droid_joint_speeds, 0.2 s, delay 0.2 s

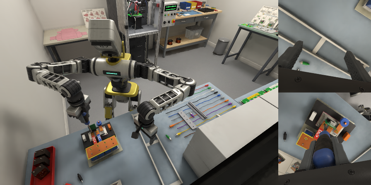R joints 113 22 -93 90 -69 96 -13, 432 -54 232, 0 0 -100, -99 14 0, 29. L joints 105 54 -95 99 -80 96 7, 450 260 167, 0 0 -100, -62 -79 0, 86. Torso joints 392. Base. Camera 795 281 807, -72 -10 -69, -15 99 0

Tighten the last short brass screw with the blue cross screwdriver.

[0.16, -0.03, -0.22, -0.02, 0.15, -0.15, 2.14, 1.00, 0.00, 0.00, 0.00, 0.00, 0.00, 0.00, 0.00, 0.22, 0.001, 0.000, 0.000, 0.00]
